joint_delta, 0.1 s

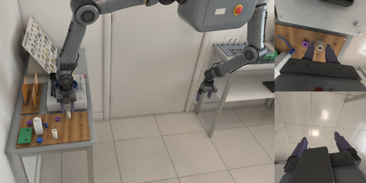R joints -22 11 -9 68 -8 -44 12, 170 -270 670, 0 0 -100, 11 -99 0, 94. L joints 6 83 -82 73 -14 10 -104, 114 675 858, 0 0 -100, -18 -98 0, 38. Torso joints 635. Base. Camera -919 796 1777, 71 -35 -61, -38 -92 8

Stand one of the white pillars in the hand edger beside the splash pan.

R500500500499500500500500 L500488500485501501498500 B500500500
